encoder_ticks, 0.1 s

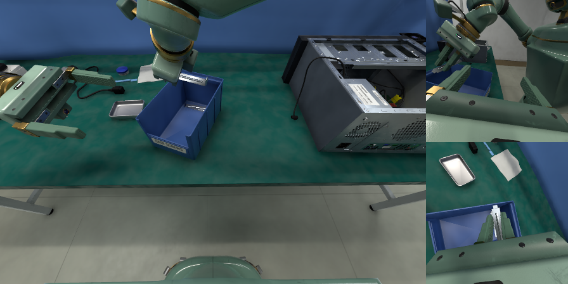R joints 145 0 -114 91 -111 62 6, 614 95 175, 58 23 -78, 80 -33 50, 17. L joints 40 54 -2 113 -66 94 -92, 453 212 212, -12 -99 -7, -99 13 -11, 110. Torso joints 131. Camera 241 0 398, 56 -1 -83, -1 -100 0
3693,2048,747,3088,790,2749,2117,17,2503,2664,2023,3335,1296,3113,997,110,131

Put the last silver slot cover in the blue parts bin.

3674,2046,735,3086,772,2736,2131,0,2504,2664,2021,3334,1295,3114,997,110,131
